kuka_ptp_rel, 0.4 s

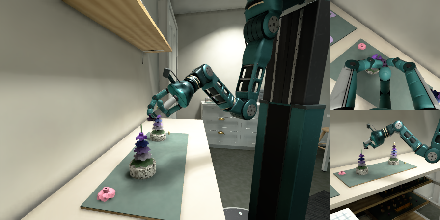R joints -8 5 126 26 -70 99, 558 83 1043, 78 -12 -61, -22 -97 -9, 17, tips 0 -16 142, 11 7 153, 19 -11 99. Torso joints 736. Camera 628 578 1149, -22 -96 -18, -97 22 -1

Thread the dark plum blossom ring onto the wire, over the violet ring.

PTP_REL {A1 -0.54, A2 4.07, A3 -5.79, A4 -0.19, A5 1.75, A6 -0.43}
GRIP(2.1)
